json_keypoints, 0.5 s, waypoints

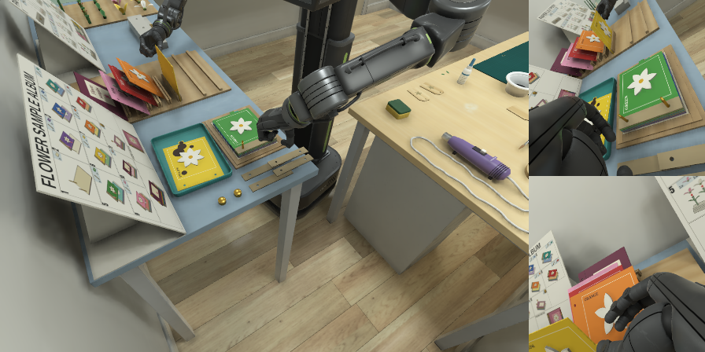R 459 -270 892, 32 92 -24, 94 -33 -3, 17, tips 13 24 105, 20 54 105, 5 55 105, -8 34 55, -18 33 50. L 485 321 903, 0 0 -100, -22 97 0, 17, tips 14 -19 91, 14 -60 92, 5 -37 62, -9 -33 56, -18 -33 50. Base. Camera 845 656 1368, -45 -46 -77, -72 69 1
{"right": {"points": [421.3, -380.6, 920.1, 441.9, -264.2, 892.4, 477.1, -276.7, 891.2], "thumb": [13.0, 24.5, 104.7], "index": [19.6, 54.1, 105.4], "middle": [5.0, 54.7, 104.9], "ring": [-8.3, 33.6, 55.3], "little": [-18.1, 32.8, 50.0]}, "left": {"points": [484.2, 321.5, 1022.6, 480.3, 339.6, 902.6, 488.7, 303.1, 902.6], "thumb": [14.0, -18.7, 90.9], "index": [13.8, -60.4, 91.8], "middle": [5.5, -36.8, 61.9], "ring": [-8.6, -33.4, 55.6], "little": [-18.2, -32.7, 49.7]}, "base": [0.0, 0.0, 0.000]}

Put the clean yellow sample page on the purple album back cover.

{"right": {"points": [429.4, -330.5, 916.4, 449.7, -214.1, 888.5, 484.9, -226.2, 888.8], "ring": [-8.3, 33.5, 55.3], "little": [-18.0, 32.9, 50.1]}, "left": {"points": [484.5, 321.7, 1022.6, 480.6, 339.9, 902.6, 489.1, 303.0, 902.7], "thumb": [13.2, -18.2, 90.9], "index": [14.0, -60.9, 91.8], "middle": [5.5, -36.9, 61.6], "ring": [-8.6, -33.3, 55.6], "little": [-18.1, -32.5, 49.5]}, "base": [0.1, 0.0, 0.000]}
